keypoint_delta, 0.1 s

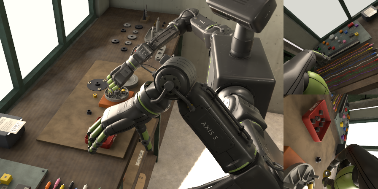R -127 857 1207, -60 76 25, -40 -1 -92, 5, tips 16 32 124, 16 61 125, 7 44 69, -10 41 61, -22 40 56. L -37 519 519, 0 100 0, 99 0 -12, 96, tips 15 12 123, 21 -106 124, 4 -106 125, -13 -107 122, -28 -104 102. Base. Camera 976, 1 59 81, 100 -1 0

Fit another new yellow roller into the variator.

R524520505472481488480481496t501504499i501496499m500500500r500501500l500500500 L500500500 B500500500
